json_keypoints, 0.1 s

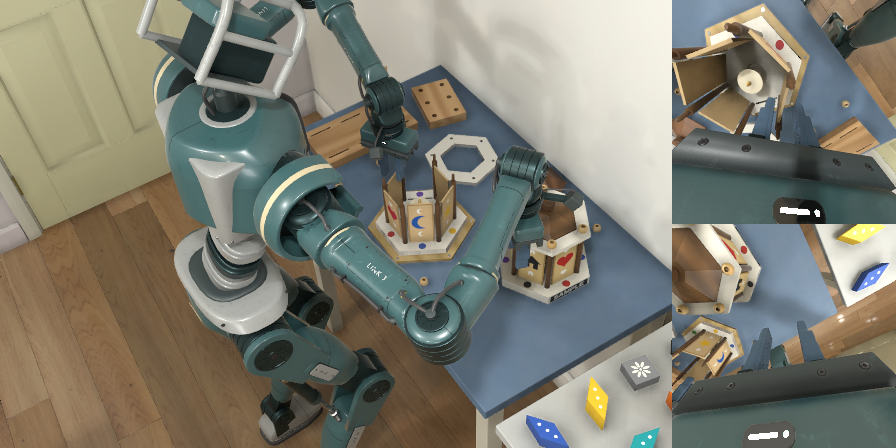R 340 -412 242, 0 0 -100, -42 -91 0, 36. L 334 -26 144, 0 0 -100, -43 90 0, 26. Base. Camera -323 -1111 1413, 28 61 -74, 84 -53 -12
{"right": {"points": [340.0, -411.8, 362.2, 352.0, -386.2, 242.2, 328.4, -437.4, 242.2]}, "left": {"points": [334.0, -25.2, 264.1, 324.3, -5.0, 144.0, 344.1, -46.1, 144.1]}, "base": [0.0, 0.0, 0.000]}

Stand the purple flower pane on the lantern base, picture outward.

{"right": {"points": [340.1, -411.5, 362.3, 352.1, -386.0, 242.4, 328.5, -437.2, 242.3]}, "left": {"points": [339.6, -13.9, 298.4, 330.3, 6.7, 178.3, 349.3, -34.8, 178.4]}, "base": [-0.1, 0.0, 0.000]}
